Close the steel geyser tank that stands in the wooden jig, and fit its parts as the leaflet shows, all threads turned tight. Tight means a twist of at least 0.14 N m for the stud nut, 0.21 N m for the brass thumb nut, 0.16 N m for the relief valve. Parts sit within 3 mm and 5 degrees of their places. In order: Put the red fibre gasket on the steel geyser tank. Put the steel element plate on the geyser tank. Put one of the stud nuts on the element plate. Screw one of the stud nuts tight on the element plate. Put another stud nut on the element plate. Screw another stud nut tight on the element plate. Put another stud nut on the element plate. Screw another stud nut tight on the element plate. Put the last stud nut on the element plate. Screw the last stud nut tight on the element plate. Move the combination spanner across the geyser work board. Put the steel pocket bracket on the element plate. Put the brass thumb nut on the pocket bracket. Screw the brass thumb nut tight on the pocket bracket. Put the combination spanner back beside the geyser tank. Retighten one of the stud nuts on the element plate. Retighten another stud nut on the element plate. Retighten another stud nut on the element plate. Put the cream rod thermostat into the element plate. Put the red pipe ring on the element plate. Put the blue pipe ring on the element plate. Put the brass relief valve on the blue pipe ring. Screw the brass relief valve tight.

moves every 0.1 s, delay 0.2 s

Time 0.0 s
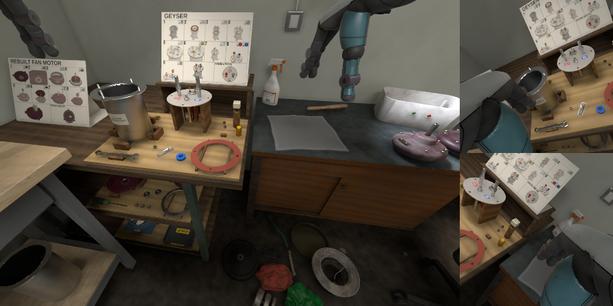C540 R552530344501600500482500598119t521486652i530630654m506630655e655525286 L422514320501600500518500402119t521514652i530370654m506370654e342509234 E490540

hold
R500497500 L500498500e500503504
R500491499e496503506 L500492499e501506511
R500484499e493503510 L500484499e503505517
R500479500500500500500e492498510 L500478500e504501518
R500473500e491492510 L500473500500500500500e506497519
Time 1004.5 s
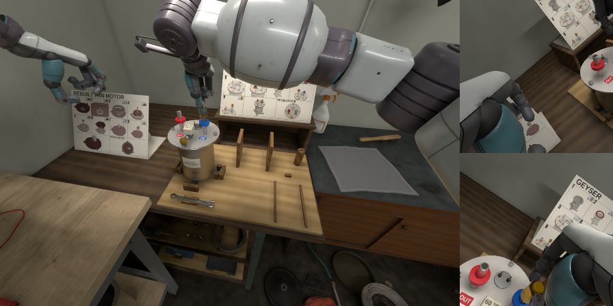C540 R479561380500600500520499598008t517539653i526579655m509555587e582525316 L398551370500600500463500407024t524473633i525411635m509445593e332534255 E511540

Rt504498500i499502500
Rt502496500i499505500
Rt500496500
Rt493498499i506501499
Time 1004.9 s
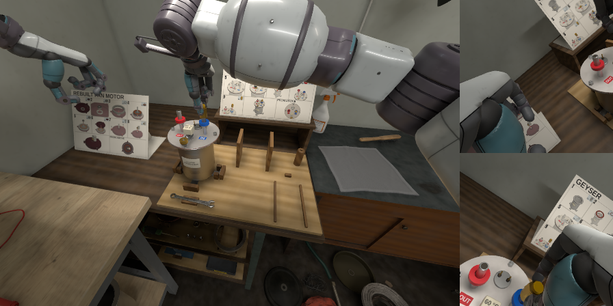C540 R479561380500600500520499598012t523537653i523582655m509555587e582525316 L398551370500600500463500407024t524473633i525411635m509445593e332534255 E511540

Rt485503500i513497500
Rt482508500i516492500
Rt487510500i511491500
Rt497510499i503491499
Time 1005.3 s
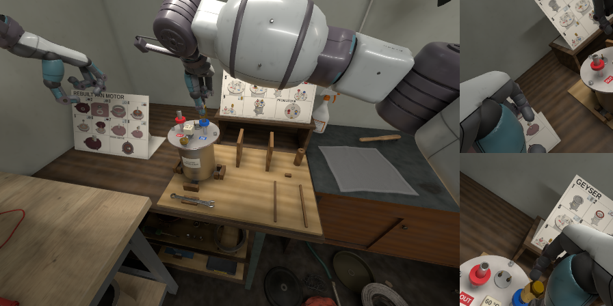C540 R479561380501600500520500598010t508538653i536580655m509555587e581525316 L398551370500600500463500407024t524473633i525411635m509445593e332534255 E511540

Rt506511499i497490498
Rt510511499i494489497
Rt510506500i495493498
Ri495493498
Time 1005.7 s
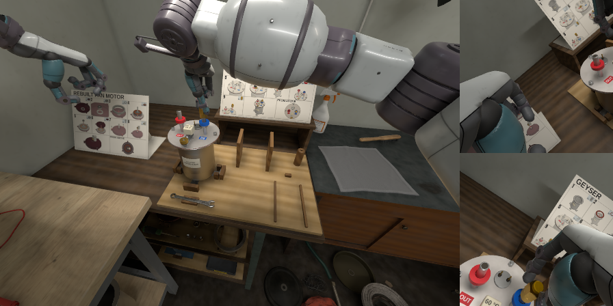C540 R479561380501600500520500598000t506547653i539571655m509555587e581525316 L398551370500600500463500407024t524473633i525411635m509445593e332534255 E511540

Rt511505499i495494497
Rt512505498i494493497
Rt513506498i493493497
Rt514507497i493492497
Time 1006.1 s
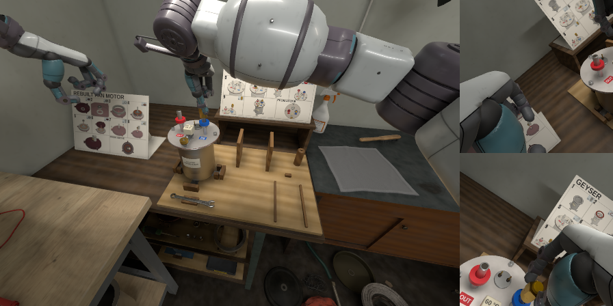C540 R479561380501600500520500598001t509544653i535575655m509555587e582525316 L398551370500600500463500407024t524473633i525411635m509445593e332534255 E511540

Rt513509497i493491497
Rt513511496i495490496
Ri497489497
Rt505499500i498501500
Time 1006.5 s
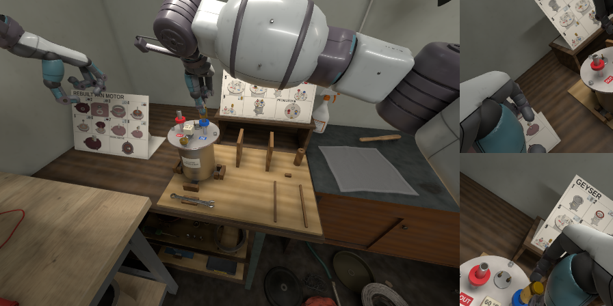C540 R479561380500600500520499598008t518539653i525579655m509555587e582525316 L398551370500600500463500407024t524473633i525411635m509445593e332534255 E511540

Rt503496500i499504500
Rt501495500i499504500
Rt496497499i503502499
Rt488501500i510499500
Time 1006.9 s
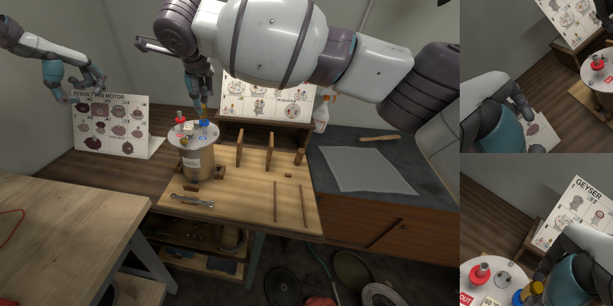C540 R479561380501600500520500598014t523535653i523583655m509555587e582525316 L398551370500600500463500407024t524473633i525411635m509445593e332534255 E511540

Rt483507500i516494500
Rt484509500i514491500
Rt493510499i507491499
Rt503510499i499490498
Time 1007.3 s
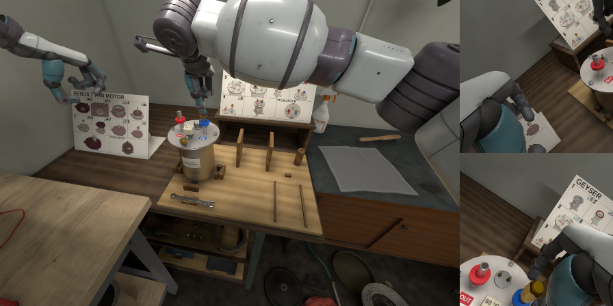C540 R479561380501600500520500598007t506540653i539578655m509555587e581525316 L398551370500600500463500407024t524473633i525411635m509445593e332534255 E511540

Rt509512499i494489497
Rt510507500i494492498
Rt509506500
Rt510505500i495494498
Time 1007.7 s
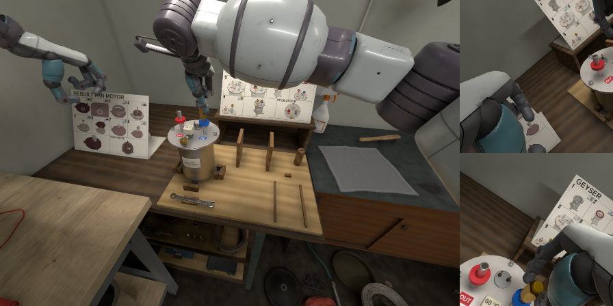C540 R479561380501600500520500598000t506547653i538572655m509555587e581525316 L398551370500600500463500407024t524473633i525411635m509445593e332534255 E511540

Rt511505498i494494497
Rt512506498i493493497
Rt513507497i493493496
Rt513508497i493492497
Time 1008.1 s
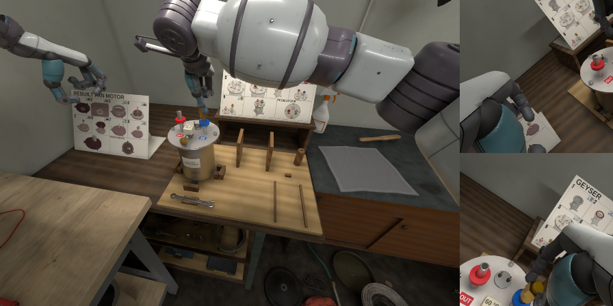C540 R479561380500600500520500598002t510543653i533576655m509555587e582525316 L398551370500600500463500407024t524473633i525411635m509445593e332534255 E511540

Rt513510497i494490497
Rt512511496
Rt506500500i497500500
Rt503497500i499502500
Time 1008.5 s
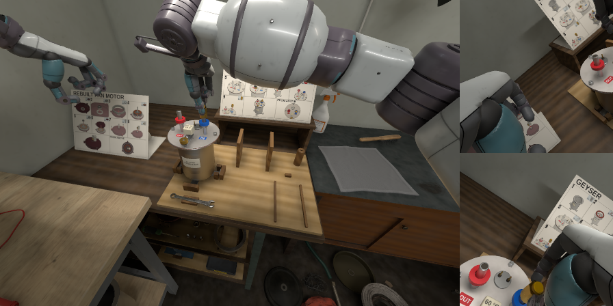C540 R479561380500600500520499598008t520539653i524580655m509555587e582525316 L398551370500600500463500407024t524473633i525411635m509445593e332534255 E511540

Rt501495500i499504500
Rt498496499i501503499
Rt491499499i508501499
Rt484505500i514496500
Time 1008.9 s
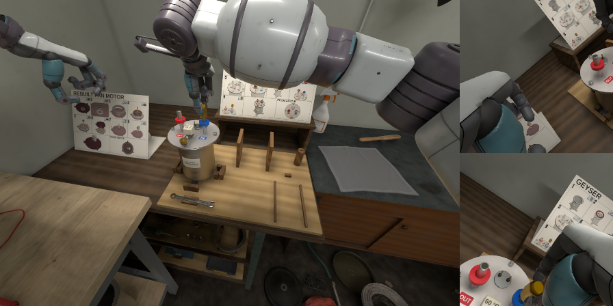C540 R479561380501600500520500598014t523535653i523583655m509555587e582525316 L398551370500600500463500407024t524473633i525411635m509445593e332534255 E511540

Rt483509500i516492500
Rt489510500i510491500
Rt499510500i502491499
Rt507511499i495489498
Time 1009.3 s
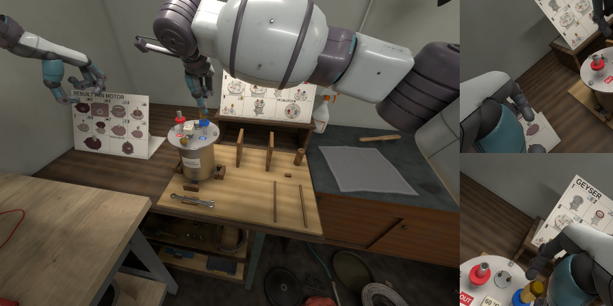C540 R479561380501600500520500598006t505540653i540578655m509555587e581525316 L398551370500600500463500407024t524473633i525411635m509445593e332534255 E511540

Rt510511499i493488497
Rt510506500i495493498
Rt510505500
Rt511505499i495494497
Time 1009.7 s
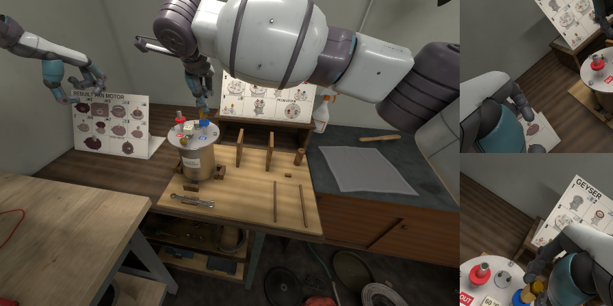C540 R479561380500600500520500598000t506547653i537572655m509555587e582525316 L398551370500600500463500407024t524473633i525411635m509445593e332534255 E511540

Rt512505498i493494497
Rt513506497i492493496
Rt514507497i493492497
Rt513509497i494491497
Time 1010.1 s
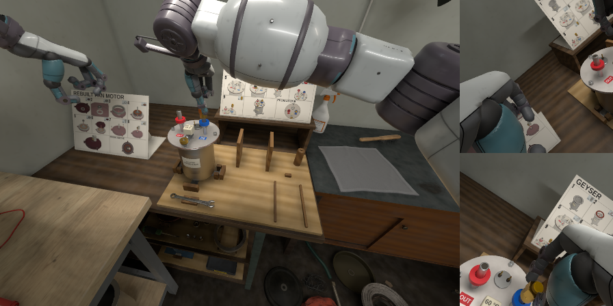C540 R479561380500600500520500598004t511542653i532577655m509555587e582525316 L398551370500600500463500407024t524473633i525411635m509445593e332534255 E511540

Rt512511497
Rt510512497i498489497
Rt505499500i498501500
Rt503496500i498504500
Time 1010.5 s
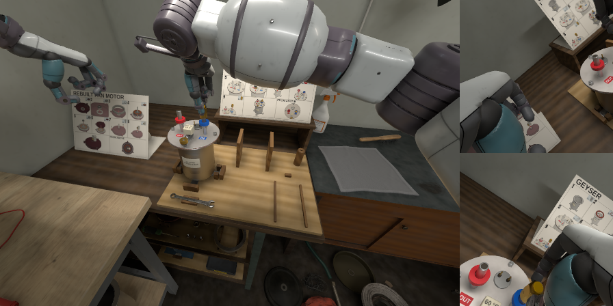C540 R479561380500600500520499598008t520539653i524579655m509555587e582525316 L398551370500600500463500407024t524473633i525411635m509445593e332534255 E511540

Rt501496499i499504499
Rt494497499i505502499
Rt486502500i512498500
Rt482507500i516493500
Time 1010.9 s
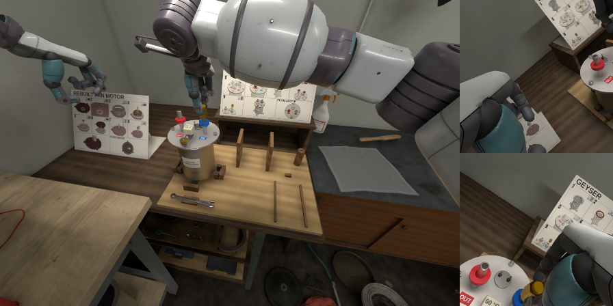C540 R479561380501600500520500598014t522535653i524583655m509555587e582525316 L398551370500600500463500407024t524473633i525411635m509445593e332534255 E511540

Rt486509500i513491500
Rt495510499i505491499
Rt504511499i497490498
Rt509512499i493489497
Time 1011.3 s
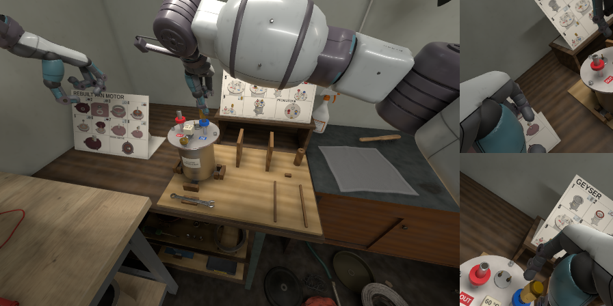C540 R479561380501600500520500598001t503543653i541574655m509555587e581525316 L398551370500600500463500407024t524473633i525411635m509445593e332534255 E511540

Rt511506500i495492498
Ri496493498
Rt511505499i495494498
Rt511505498i494494497
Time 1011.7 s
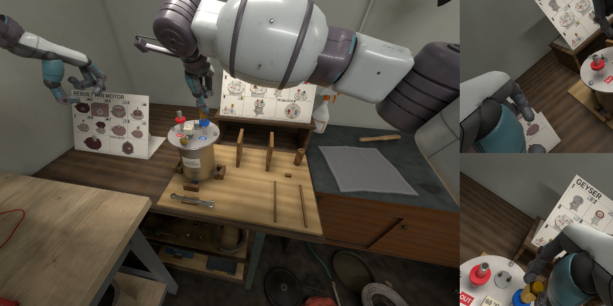C540 R479561380501600500520500598000t507547653i538572655m509555587e581525316 L398551370500600500463500407024t524473633i525411635m509445593e332534255 E511540

Rt512506498i493494497
Rt513507498i493493497
Rt514508497i493492497
R500500499500500500500t515509497i494491497
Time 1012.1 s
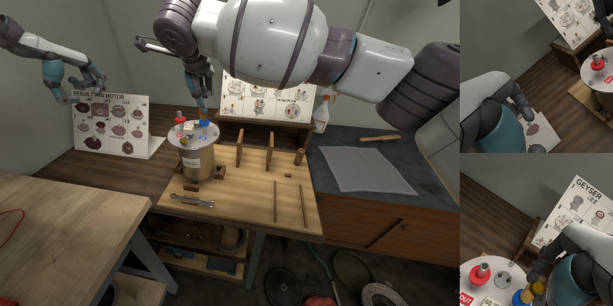C540 R479561380500600500520499598003t511542652i531576655m509555587e582525316 L398551370500600500463500407024t524473633i525411635m509445593e332534255 E511540

Rt514510497
Rt509498500i496502500
Rt508496500i497504500
Rt506495500i498505500
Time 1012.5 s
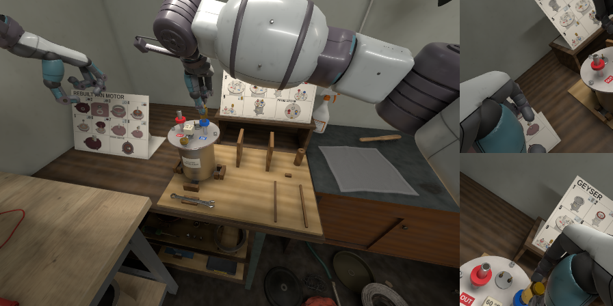C540 R479561380500600501519499598008t518539653i524579655m509555587e582525316 L398551370500600500463500407024t524473633i525411635m509445593e332534255 E511540

R501500500t499497500i502503500
Rt490500500i510500500
Rt483505500i515495500
Rt483509500i515491500
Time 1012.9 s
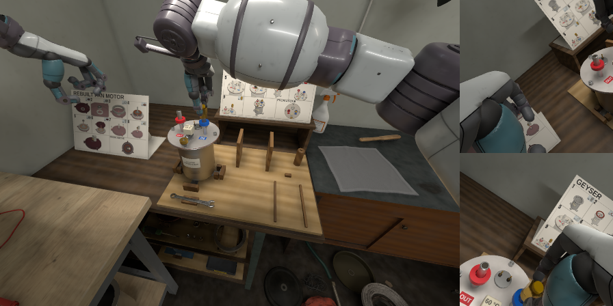C540 R479561380500600500520499598015t519534653i527584655m509555587e582525316 L398551370500600500463500407024t524473633i525411635m509445593e332534255 E511540

Rt491510500i508491499
Rt501511500i500490499
Rt508512499i494489497
Rt510511499i494489497
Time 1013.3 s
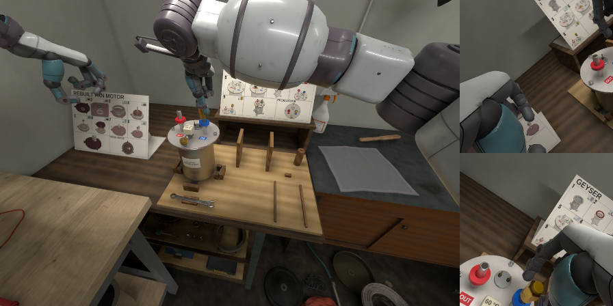C540 R479561380500600500520500598000t504545653i541573655m509555587e582525316 L398551370500600500463500407024t524473633i525411635m509445593e332534255 E511540

Rt511507499i495492497
Rt512507499i495492497
Rt513506499i494493497
Rt514506499i492493497
Rt516507498i492493497
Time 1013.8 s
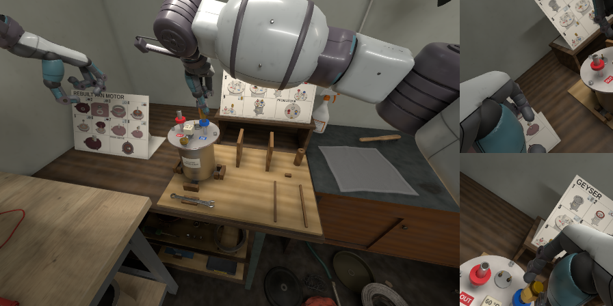C540 R479561380500600500520499598000t505545653i538573655m509555587e582525316 L398551370500600500463500407024t524473633i525411635m509445593e332534255 E511540

Rt513508497i492492497
Rt513510497i493492497
Rt513511497
hold
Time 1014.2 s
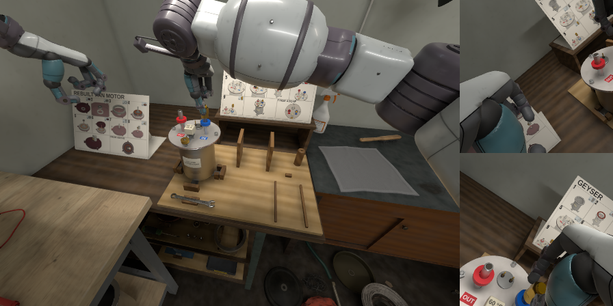C540 R479561380500600500519499598006t513540653i529576655m509555587e582525316 L398551370500600500463500407024t524473633i525411635m509445593e332534255 E511540

Rt506509497i499493498
Rt505501499i498501500
Rt505496500i498506500
hold
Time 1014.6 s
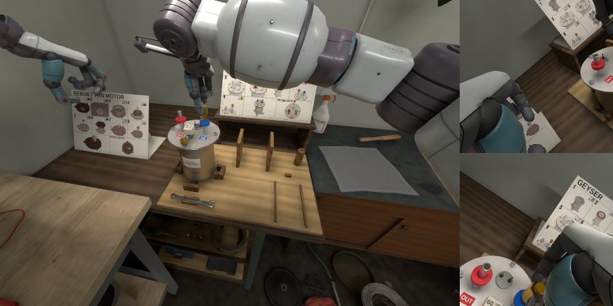C540 R479561380500600500519499598008t518538653i525578655m509555587e582525316 L398551370500600500463500407024t524473633i525411635m509445593e332534255 E511540

Rt501497500
hold
R499500500t499500500i501501500
Rt500501500i500499500
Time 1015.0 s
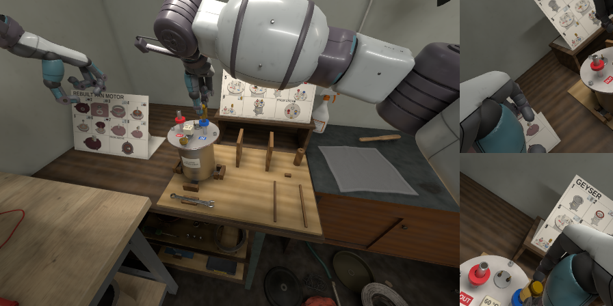C540 R479561380500600500520499598015t523534653i523584655m509555587e582525316 L398551370500600500463500407024t524473633i525411635m509445593e331534255 E511540

Rt500499500i500499500m500500502
Rt499499500m500498505
hold
R500501500m500500503
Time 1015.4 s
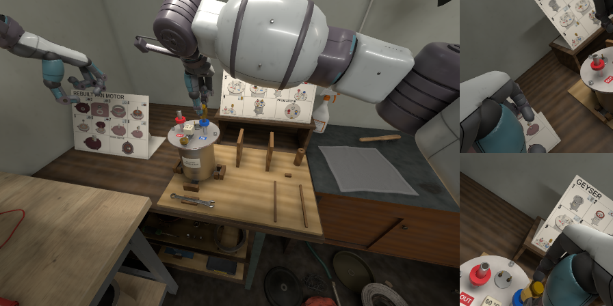C540 R479561380500600500520499598015t522534653i523583655m509555588e582525316 L398551370500600500463500407024t524473633i525411635m509445593e332534255 E511540

R500503500
R500504500
R500503500
hold
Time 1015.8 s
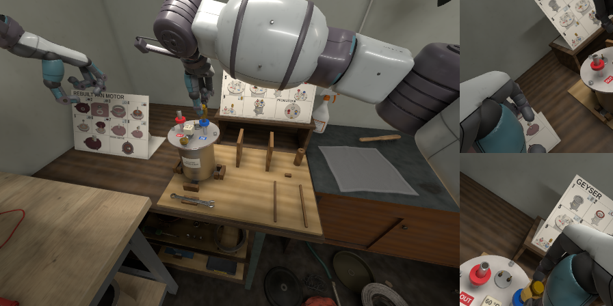C540 R479562380500600500520499598015t522533653i523583655m509554592e582525316 L398551370500600500463500407024t524473633i525411635m509445593e332534255 E511540

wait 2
Rt500502500i500496500
Rt500504500i500494500
Rt500504500i500499500
Rt500504500
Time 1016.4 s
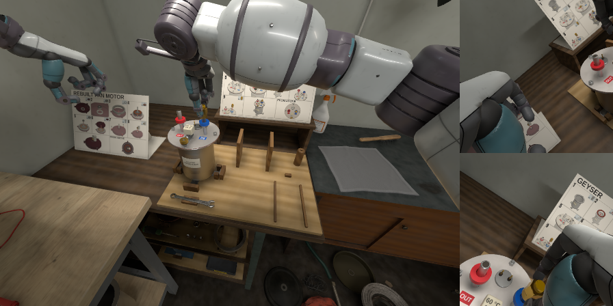C540 R479562380500600500520499598014t522534653i523582655m509554592e582526316 L398551370500600500463500407024t524473633i525411635m509445593e332534255 E511540

Rt500502499i501493498
Rt501511497i503483496m500500497
Rt501517495i503477494m500499496
Rt501519494i503477492m500500496
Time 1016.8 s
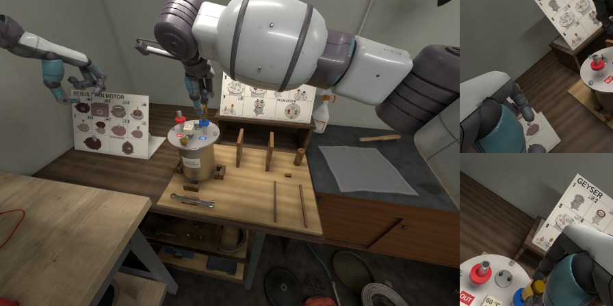C540 R479562380500600500520499598010t522537653i523581655m509554592e582526316 L398551370500600500463500407024t524473633i525411635m509445593e332534255 E511540

Rt502522493i504475491m500500496
Rt503525492i505473490m500500496
Rm500500496
Rm500500496
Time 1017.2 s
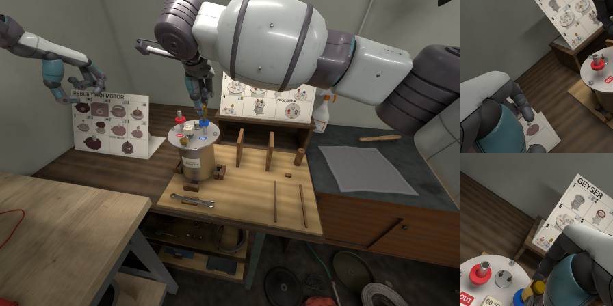C540 R479562380500600501520499598008t521538653i524578655m509554586e582526316 L398551370500600500463500407024t524473633i525411635m509445593e332534255 E511540

Rm500500496
hold
Rm500501497
hold
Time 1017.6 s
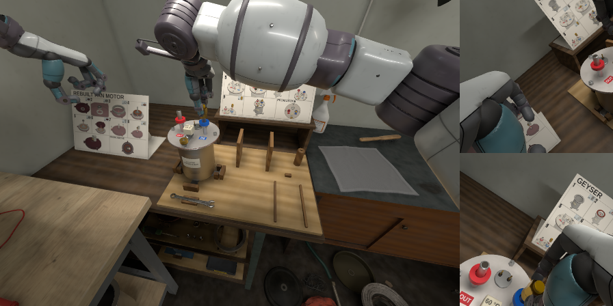C540 R479562380500600501520499598008t522538653i525578655m509554581e582526316 L398551370500600500463500407024t524473633i525411635m509445593e332534255 E511540

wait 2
R500500500
hold
Rt503522493i502476492m500501499
Rt502515496i501483495
Rt502511497i501487496
R500500500500501500500t504515495i503482494
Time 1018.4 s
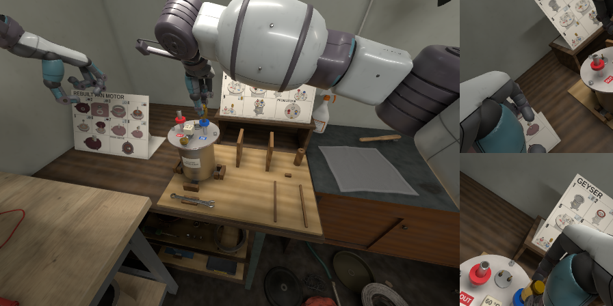C540 R479562380500600501520499598009t521538653i523579655m509556579e582526316 L398551370500600500463500407024t524473633i525411635m509445593e332534255 E511540

R500500500500506500500t504518494i504480493
R500500499500511500500t504521493i504478492
R500500499500513500500t504524492i503476491e489494502
R500499499500513500500t505525492i503474491e489487501
R500499499500509500500t507525492
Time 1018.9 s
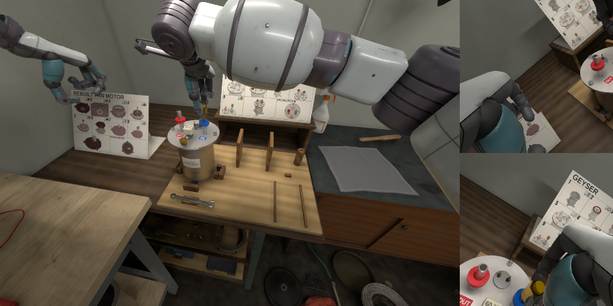C540 R479563380500600501529499596009t520537652i525578655m509556578e579525317 L398551370500600500463500407024t524473633i525411635m509445593e332534255 E511540

R501499499
hold
hold
R500500499500500500500
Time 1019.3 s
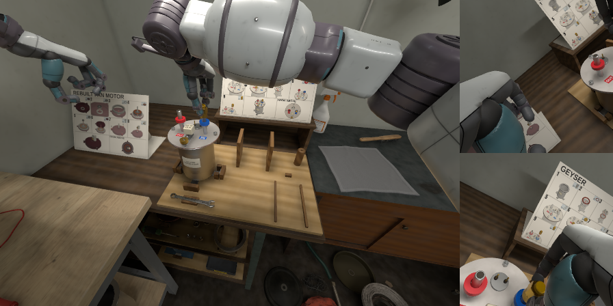C540 R479562380500600501538499592009t519537652i524578655m509556578e577522317 L398551370500600500463500407024t524473633i525411635m509445593e332534255 E511540

Rt509526492
hold
hold
Rt508522493i503478492
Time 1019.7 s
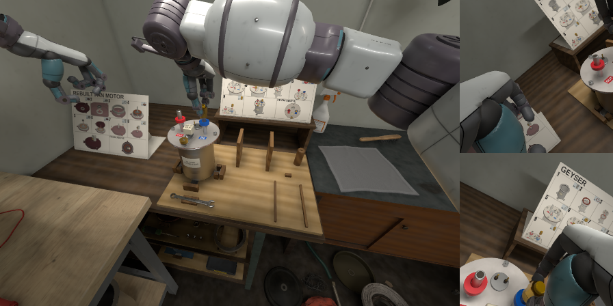C540 R479562380500600501537499593009t519538652i524578655m509556578e577522317 L398551370500600500463500407024t524473633i525411635m509445593e332534255 E511540

Rt504509498i501491498
R501499499t500499500i501500500
Ri500501500
R501500500t500499500
R501500500500501500500i499500500
Rt500498500i499501500
Rt501494500i499506499m500499503
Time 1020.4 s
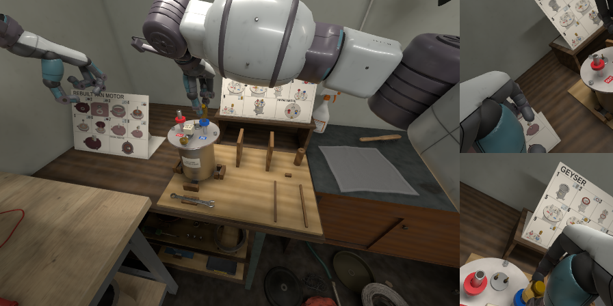C540 R479562380500600501538499593013t518535653i524581655m509556578e577522317 L398551370500600500463500407024t524473633i525411635m509445593e332534255 E511540

Rt502491500i498509499m500498508
Rt502494500i499507499m500498509
Ri500502500m500499509
Rt501500500m499500506
